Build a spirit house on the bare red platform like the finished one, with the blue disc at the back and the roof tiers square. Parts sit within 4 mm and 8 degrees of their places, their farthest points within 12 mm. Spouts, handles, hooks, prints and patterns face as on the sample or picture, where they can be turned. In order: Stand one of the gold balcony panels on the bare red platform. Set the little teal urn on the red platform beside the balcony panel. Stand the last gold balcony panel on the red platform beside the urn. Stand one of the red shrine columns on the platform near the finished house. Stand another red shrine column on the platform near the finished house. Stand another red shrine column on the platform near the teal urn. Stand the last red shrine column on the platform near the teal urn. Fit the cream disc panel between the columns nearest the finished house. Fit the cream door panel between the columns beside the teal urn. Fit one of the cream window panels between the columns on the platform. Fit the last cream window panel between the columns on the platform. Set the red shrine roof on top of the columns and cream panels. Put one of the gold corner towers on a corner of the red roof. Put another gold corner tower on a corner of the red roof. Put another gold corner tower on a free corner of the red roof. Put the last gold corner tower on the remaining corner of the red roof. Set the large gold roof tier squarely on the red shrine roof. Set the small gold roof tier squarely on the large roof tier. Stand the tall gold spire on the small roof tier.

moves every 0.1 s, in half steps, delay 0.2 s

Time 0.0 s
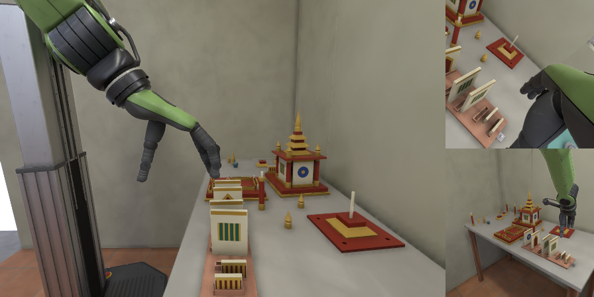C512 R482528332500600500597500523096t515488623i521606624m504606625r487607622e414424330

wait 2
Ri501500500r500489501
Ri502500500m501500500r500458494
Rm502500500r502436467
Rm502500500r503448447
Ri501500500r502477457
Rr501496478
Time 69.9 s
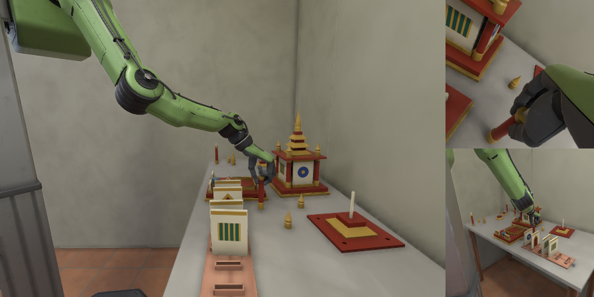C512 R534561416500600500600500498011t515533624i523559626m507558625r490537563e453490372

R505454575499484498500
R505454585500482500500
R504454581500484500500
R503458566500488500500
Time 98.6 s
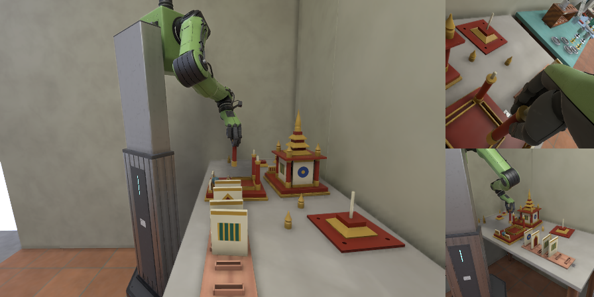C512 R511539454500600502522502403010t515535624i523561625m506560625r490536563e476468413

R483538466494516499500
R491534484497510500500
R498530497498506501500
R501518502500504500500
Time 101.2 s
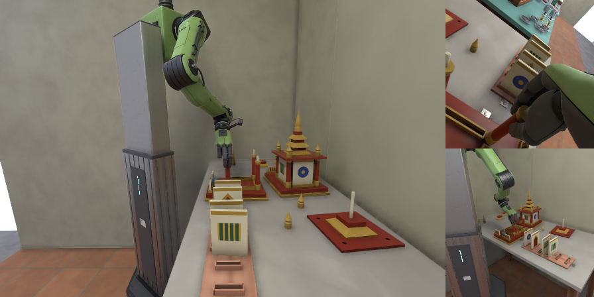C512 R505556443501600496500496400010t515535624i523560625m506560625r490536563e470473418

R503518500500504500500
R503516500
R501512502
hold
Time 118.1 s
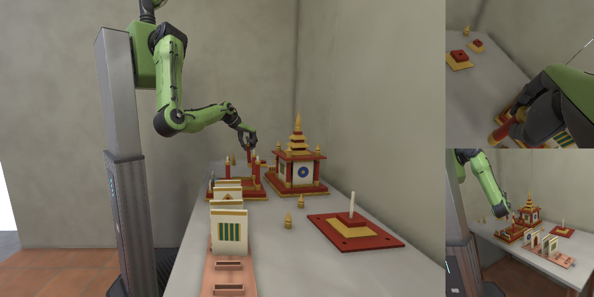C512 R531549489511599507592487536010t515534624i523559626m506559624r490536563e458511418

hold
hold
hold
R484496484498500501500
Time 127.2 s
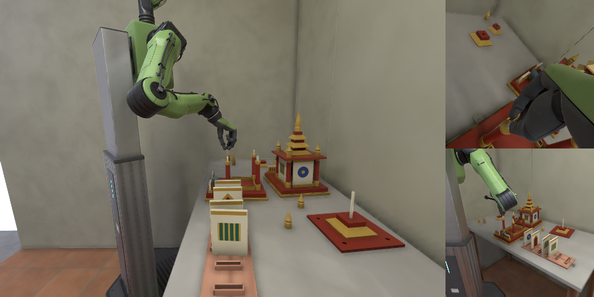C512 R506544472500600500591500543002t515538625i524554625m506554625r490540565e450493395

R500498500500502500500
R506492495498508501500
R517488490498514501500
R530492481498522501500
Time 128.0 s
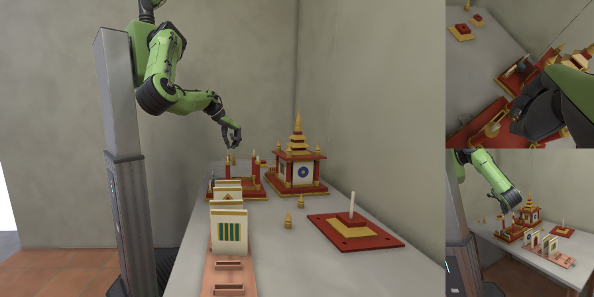C512 R513543467498600498597502523003t515538625i524556625m506556625r490540566e460491394

R552500465499536496500
R553496464498536494500
R552494463500536493500
R552492463500536490500
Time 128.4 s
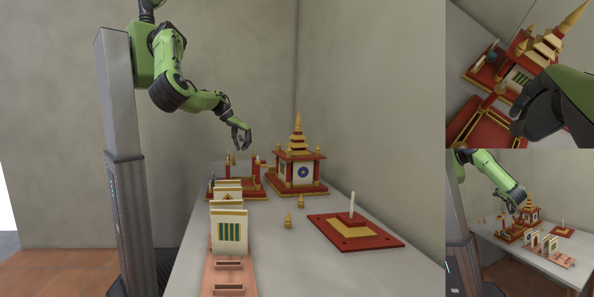C512 R524543460499600498600501495003t515538625i524556625m506556625r490540566e469489394

R552490463500534490500
R552486463499534488500
R552484463499534488500
R548482463501532487500
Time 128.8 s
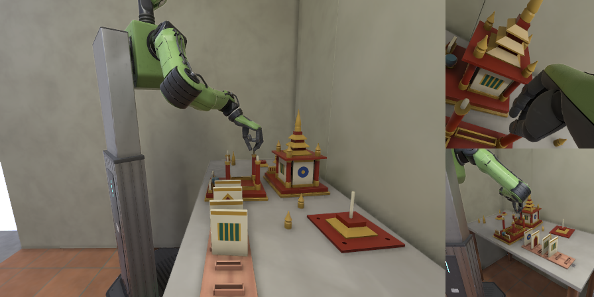C512 R535542452506600498595494469003t515538625i524556625m506556625r490540566e477486394

R544482466502528486500
R538482470501524487500
R528486477500520490500
R518490484500514493500
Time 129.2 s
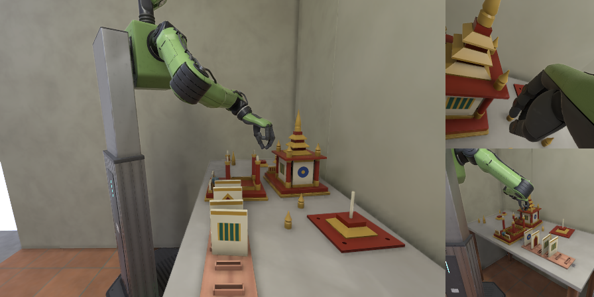C512 R546538444515599496584485448003t515538625i524556625m506556625r490540566e482483394

R512492489499508496500
R507494493
hold
R500498500500500500500
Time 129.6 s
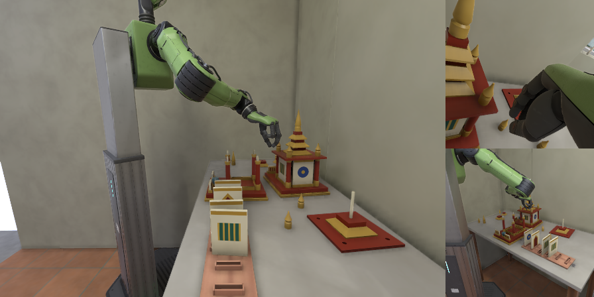C512 R549536441519598495578482440003t515538625i524556625m506556625r490540566e484483394

hold
B500500499
B500500489
B500500472
R498502497 B500500455
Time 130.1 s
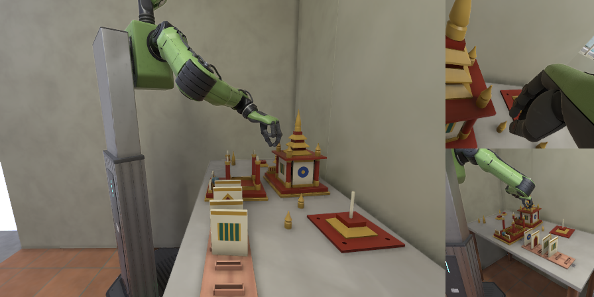C512 R549536440519598494577481439003t515538625i524556625m506556625r490540566e484482393

B500500445
R498500497 B500500444
B500500452
B500500468
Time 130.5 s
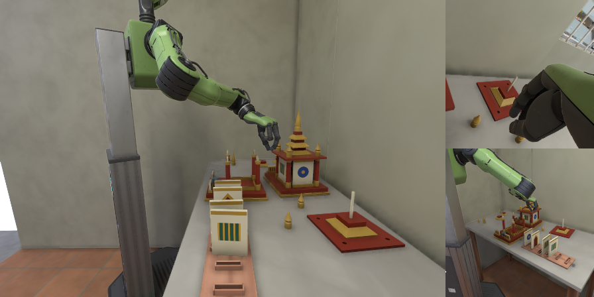C512 R541536419518598491567481428003t515538625i524556625m506556625r490540566e469482383

R502498503 B500500487
R502498503
hold
hold
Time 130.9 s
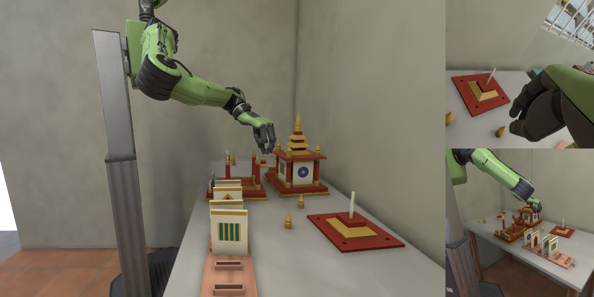C512 R537536411518598490563481424003t515538625i524556625m506556625r490540566e463482380

R500500500
hold
hold
R487506499503504500500t500491500i500508500m500509500
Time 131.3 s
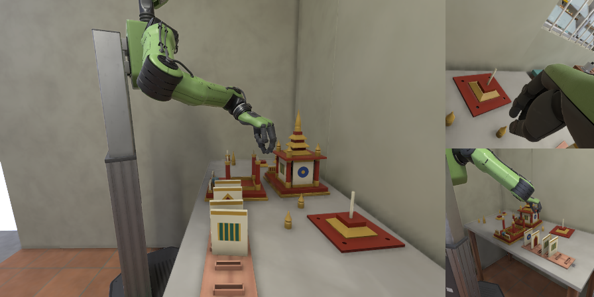C512 R538536412518598490563481424003t515538625i524556625m506556625r490540566e464482381

R473512497504510499500t500488500i500511500m500511500
R461516494509518499500m500510500
R450520492510524497500
R441524490510528497500
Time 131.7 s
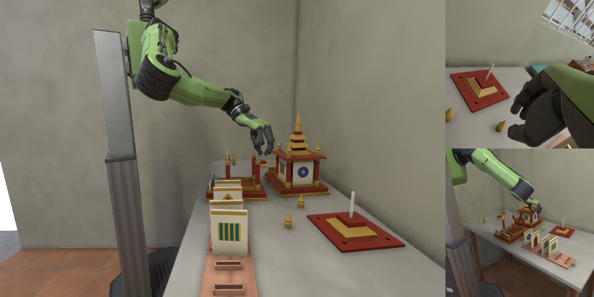C512 R533538411518598493557484419023t515528625i524565625m506566625r490540566e461482380

R437524491510530497500
R436524489509530499500
R439522487509530499500
R442522488508532497500
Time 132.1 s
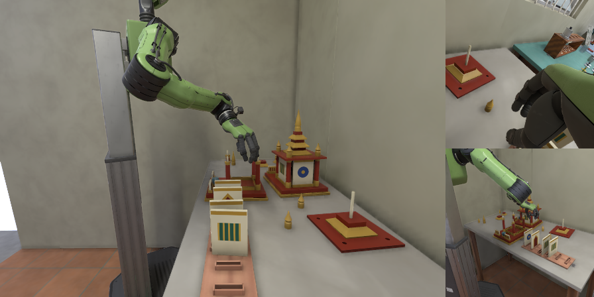C512 R519543409519598497537490408026t515526624i524567625m507567625r490540566e454482379

R445522488506532498500
R453520489504528499500
R465520493503524498500
R478520496503520500500
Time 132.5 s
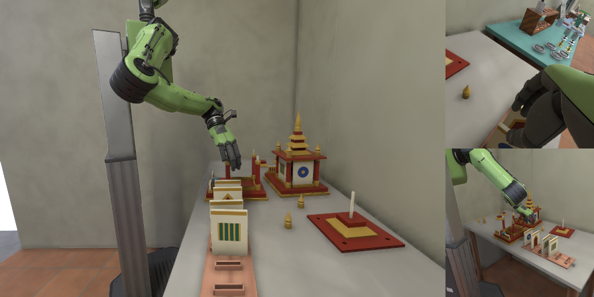C512 R507548406520598497515494401027t515526624i524567625m507567625r490540566e447484380

R487518499503514500500
R496510501501508502500
hold
R500500500500500500500
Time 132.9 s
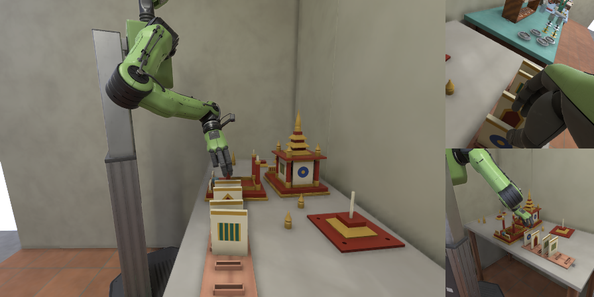C512 R504552406520598496504496400027t515526624i524567625m507567625r490540566e444487382

hold
hold
R500518500503504500500
R502534499504506502500
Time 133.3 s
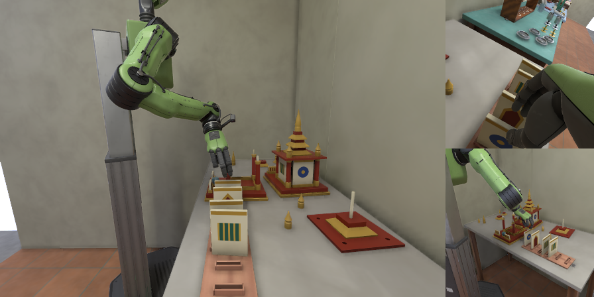C512 R504552405520598496504496400027t515526624i524567625m507567625r490540566e444487382

R502534499504506502500
R501530502504506502500
R501526502504506502500
R500522500
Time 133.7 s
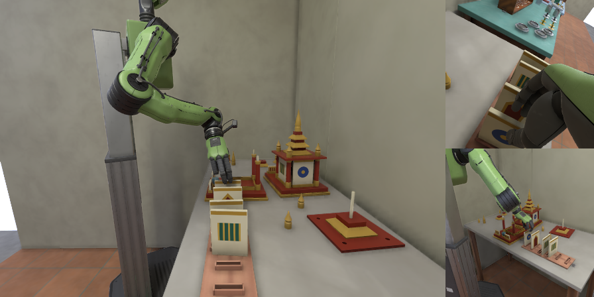C512 R504559405518598499499499400027t515526624i524567625m507567625r490540566e442492386

R500512500501502502500
hold
hold
hold
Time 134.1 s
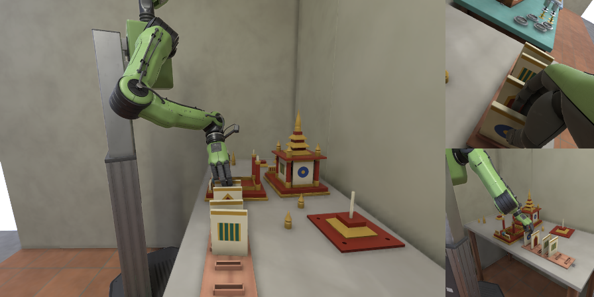C512 R504562405517599499497500400027t515526624i524567625m507567625r490540566e441494388

Rt500506500i500496500m500495500
hold
Rt500506500i500496500m500495500
Rt500505500i500496500m500495500
Rt500505500i500496500m500495500
Rt500505500i500496500m500495500
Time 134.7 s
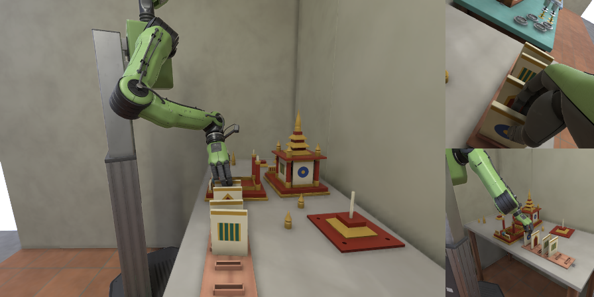C512 R504562405517599499497500400016t515532625i524563625m506562625r490540566e441494388

Rt500505500i500496500m500495500
Rt500505500i500496500m500495500
Rt500500499i500495500m500500499
Rt500500499i500497500m500501499
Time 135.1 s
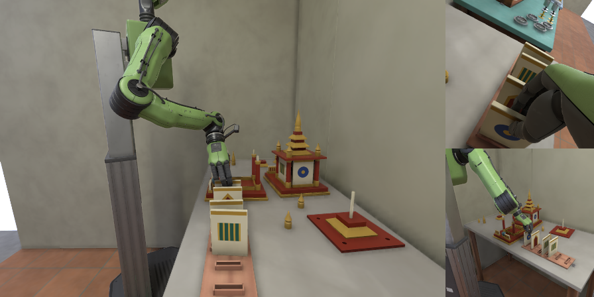C512 R504562405517599499497500400006t515537625i524558625m507557626r490540566e441494388

Rt500511497i499497499m499495498r500500499
Rt502520494i498495498m499491497r500500497
Rt502525490i498492496m499488495
Rt503523491i498490496r500500497
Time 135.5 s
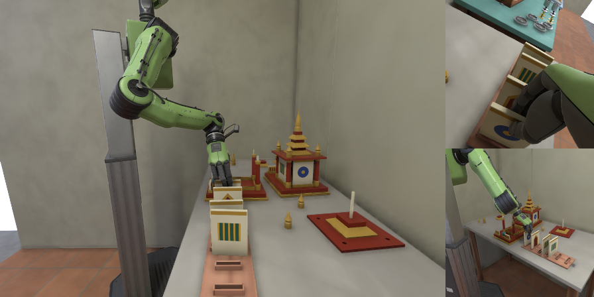C512 R504562405517599499497500400005t515537625i524556626m506556625r490540566e441494388

Rt502522491m499488494r500500497
hold
Rr500500497
hold
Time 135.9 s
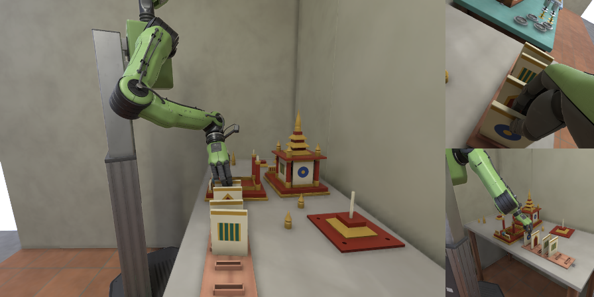C512 R504562405517599499497500400003t515539624i524556625m506556625r490540562e441494388

Rr500501497
Rr500498502
Rr500498502
hold
Rr500498502
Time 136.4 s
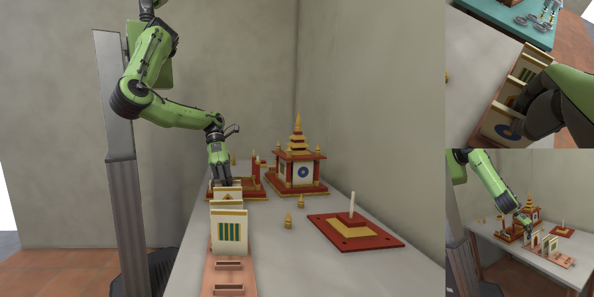C512 R504562405517599499497500400003t515539624i524556625m506556625r490539561e441494388

hold
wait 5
R500482500499496498500
R501466502496492498500
R508460511497484500500
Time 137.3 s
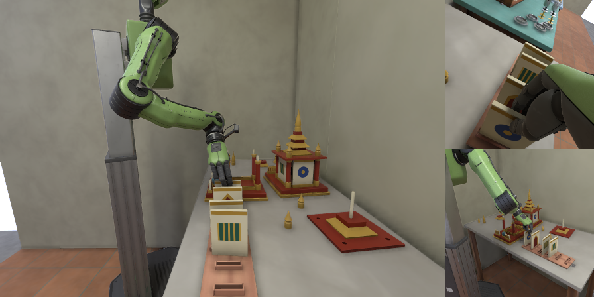C512 R504560405518598499498499400003t515539624i524556625m506556625r490537562e442493387

R515460524501474502500
R524462537501468504500
R532464548502464506500
R538466554502464506500
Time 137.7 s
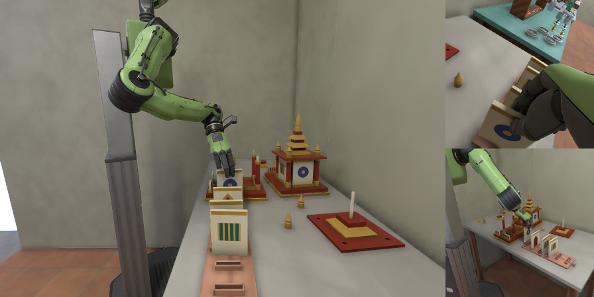C512 R507552410516599501516499401003t515539624i524557625m506556625r490537562e445489384

R537466555502464506500
R533470550501468504500
R529474543502474503500
R522480534501480502500
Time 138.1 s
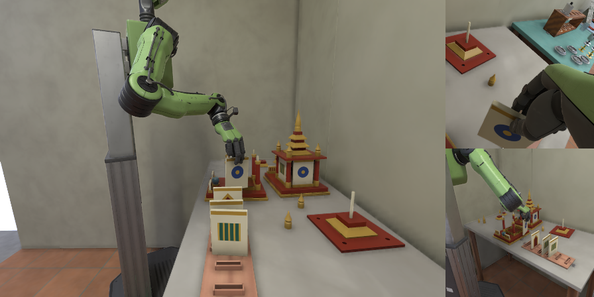C512 R516544423510599507543501410003t515539624i524557625m506556625r490537562e449493387

R515484521501484502500
R508492511500492500500
hold
hold
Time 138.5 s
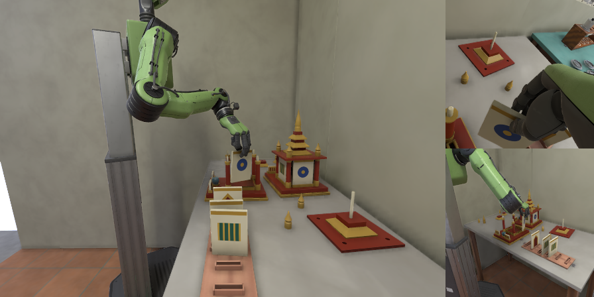C512 R519541427509599508552502414003t515539624i524557625m506556625r490537562e451496390

hold
B496500495
B486500481
R496498498 B474501463
B467501453
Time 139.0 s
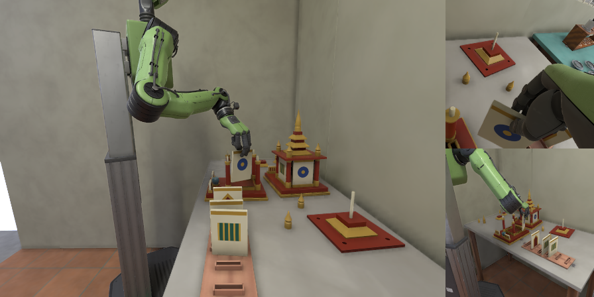C512 R518541426509599507551502414003t515539624i524557625m506556625r490537562e447496388

B468501456
B478501469
hold
R513502508
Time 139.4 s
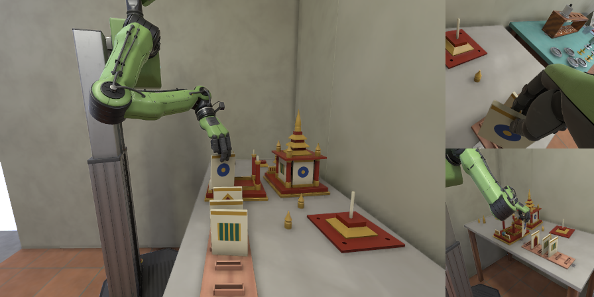C512 R496541407511599507539502408003t515539624i524557625m506556625r490537562e423496379

hold
hold
R493498497500500500500
hold
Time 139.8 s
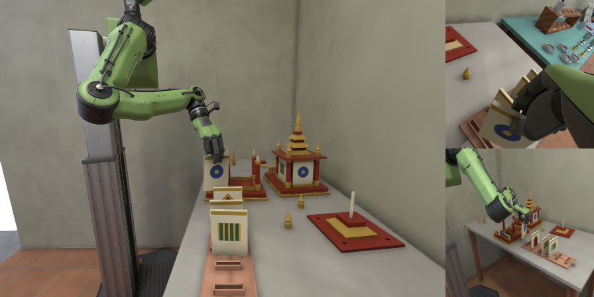C512 R497541407510599506538502408003t515539624i524557625m506556625r490537562e424496379

hold
hold
hold
hold
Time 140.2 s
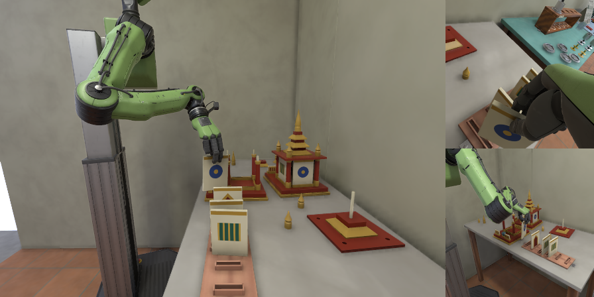C512 R496541407510599506538502408003t515539624i524557625m506556625r490537562e424496380

R504496509500494500500
R515494521501488502500
R527492535504482502500
R535490546505476504500
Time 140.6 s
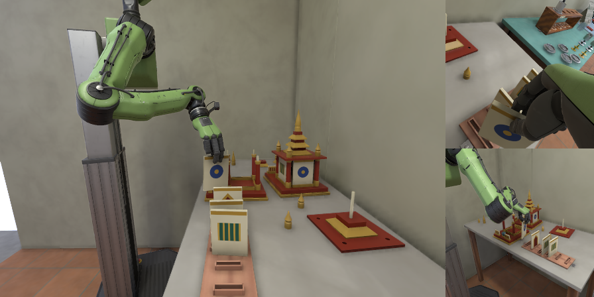C512 R497541409509599507543503410003t515539624i524557625m506556625r490537562e425498381

R541486557505468504500
R544482562506464501500
R545478563504464499500
R544474562503462498500
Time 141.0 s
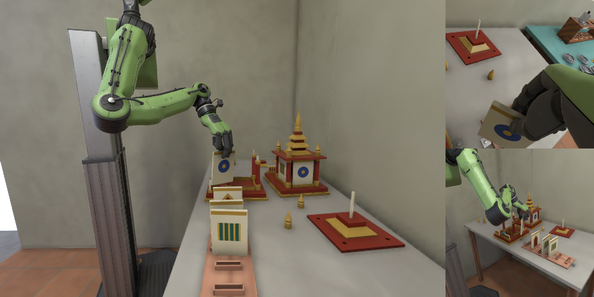C512 R504538419505599512559506419003t515539624i524557625m506556625r490537562e430506391

R543472560500462497500
R543470560499464496500
R542468558500464493500
R539466558499464491500
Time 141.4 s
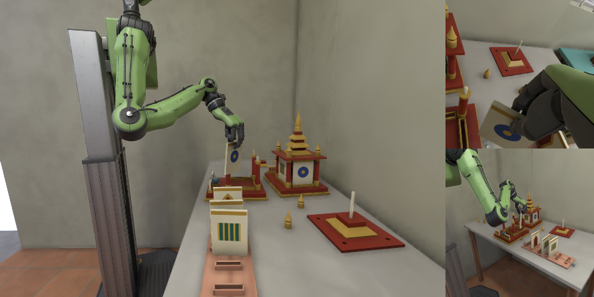C512 R514532432503599514579506439003t515539624i524557625m506556625r490537562e437512403

R538464556497464492500
R538464556496464491500
R537464555496466488500
R535466552495466486500
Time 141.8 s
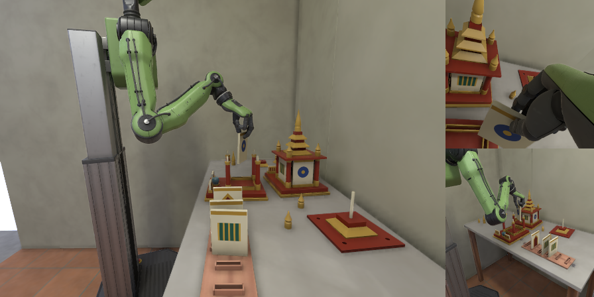C512 R523525444505599513593500463003t515539624i524557625m506556625r490537562e445516415

R533474550493468487500
R530488545493470487500
R518524529496480491500
R505558511499490496500
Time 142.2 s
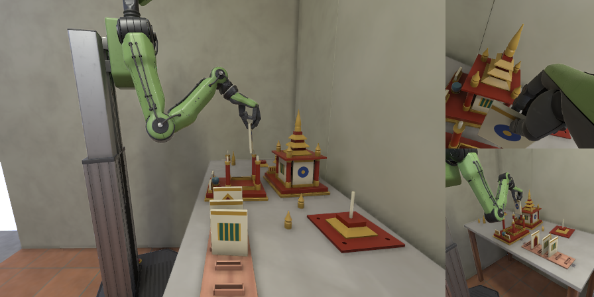C512 R531519455511599510599490487003t515539624i524557625m506556625r490537562e450517426

R498574501502494499500
R497576500502496499500
R497576500500496500500
R500572500500496500500
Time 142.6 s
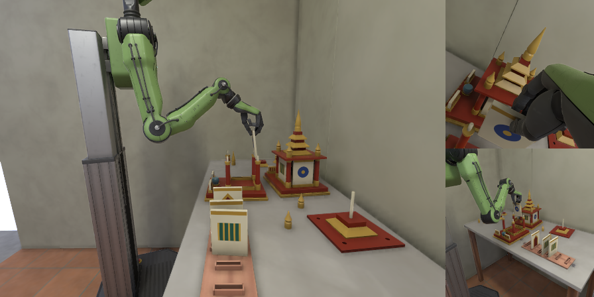C512 R533531458513599510599487496003t515539624i524557625m506556625r490537562e441519425

R500560500500496500500
R499548498
R499536498
R500530500
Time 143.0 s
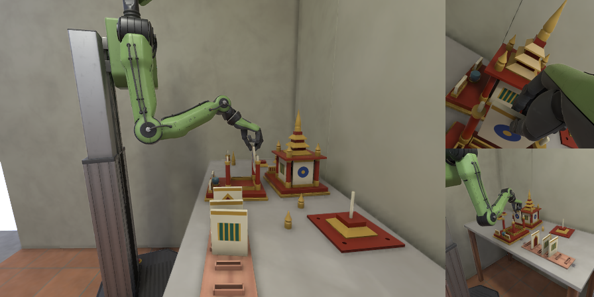C512 R533546458513599510599487499003t515539624i524557625m506556625r490537562e436520425

R500518500
hold
hold
hold
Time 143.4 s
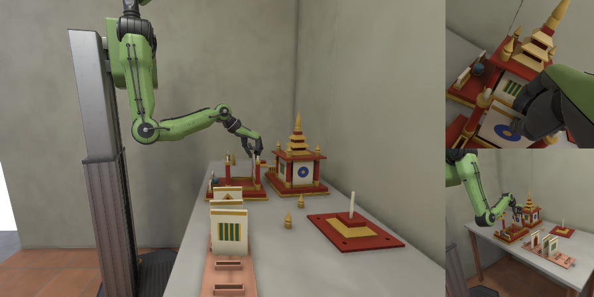C512 R533551458513599511599488499003t515539624i524557625m506556625r490537562e435520425

hold
R503506500500500497500
R503512500
R500514500
R500508500500500500500
